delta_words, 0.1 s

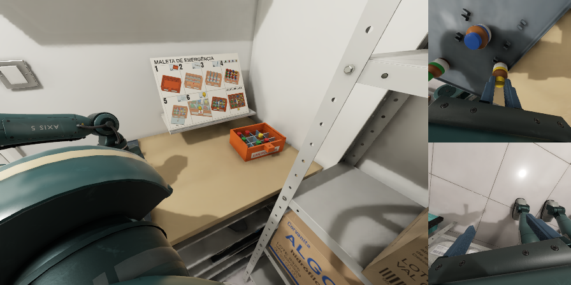R 114 837 -396, 0 100 -1, -89 0 46, 110. L -254 403 330, 21 96 -18, 67 0 74, 19. Base. Head 46 35. Camera 1315, 0 58 81, 100 0 0

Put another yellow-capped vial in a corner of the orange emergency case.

L up 29 close 19 B500500500 E499500
